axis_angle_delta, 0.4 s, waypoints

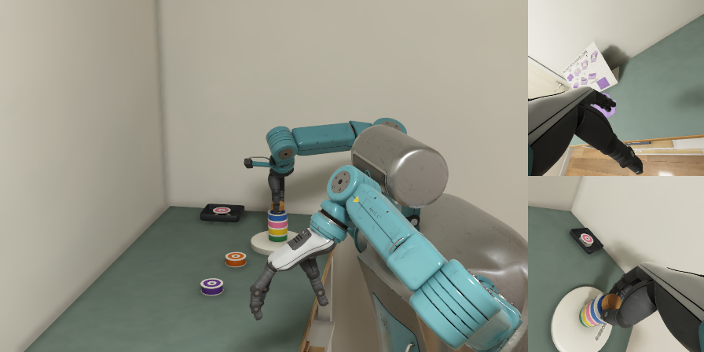R 248 -583 119, 1 1 -100, -33 -94 -1, 26, tips 16 24 124, 21 65 125, 4 65 126. L 454 150 204, 0 0 -100, -100 0 0, 96, tips 15 12 123, 21 -106 124, 4 -106 125. Base. Camera 808 1217 773, -27 -92 -29, -96 28 -1

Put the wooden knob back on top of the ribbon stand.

right position: -0.4 0.1 -0.2; rotation: 0.00 0.00 -1.00 52.0; gripper: 1.1; thumb: 0.1 2.1 -0.6; index: -0.1 -1.1 -0.3; middle: 0.0 -0.9 -0.3
left position: 0.0 0.0 0.0
base: 0.0 0.0 0.0
